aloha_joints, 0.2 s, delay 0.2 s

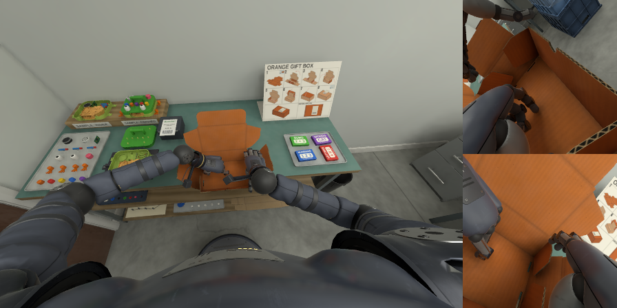R joints 17 34 -58 127 -7 -88 66, 417 -111 81, 11 -1 -99, 99 -6 11, 96, tips 16 -36 106, 21 130 107, 4 128 110, -12 131 105, -31 125 83. L joints 47 33 -79 93 74 -45 -50, 456 26 13, 18 -2 -98, 11 99 0, 42, tips 15 -8 119, 15 -86 120, 6 -44 74, -10 -40 66, -22 -39 59. Torso joints 770. Base. Head -6 56. Camera 119 -7 670, 56 -6 -83, -10 -99 0
[0.822, 0.569, -1.375, 1.619, 1.286, -0.781, -0.867, 0.44, 0.015, -0.008, 0.119, 0.015, -0.086, 0.120, 0.006, -0.044, 0.074, -0.010, -0.040, 0.066, -0.022, -0.039, 0.059, 0.303, 0.591, -1.005, 2.215, -0.120, -1.530, 1.155, 1.00, 0.016, -0.036, 0.106, 0.021, 0.130, 0.107, 0.004, 0.128, 0.110, -0.012, 0.131, 0.105, -0.031, 0.125, 0.083, 0.770, 0.000, 0.000, 0.000, -0.105, 0.976]

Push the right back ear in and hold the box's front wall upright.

[0.818, 0.560, -1.384, 1.601, 1.276, -0.784, -0.867, 0.48, 0.015, -0.007, 0.119, 0.016, -0.090, 0.120, 0.006, -0.044, 0.075, -0.010, -0.040, 0.066, -0.021, -0.039, 0.060, 0.234, 0.629, -1.106, 2.250, -0.472, -1.444, 1.275, 1.00, 0.016, -0.036, 0.106, 0.021, 0.130, 0.107, 0.004, 0.130, 0.109, -0.012, 0.131, 0.105, -0.031, 0.125, 0.083, 0.770, 0.000, 0.000, 0.000, -0.105, 0.976]
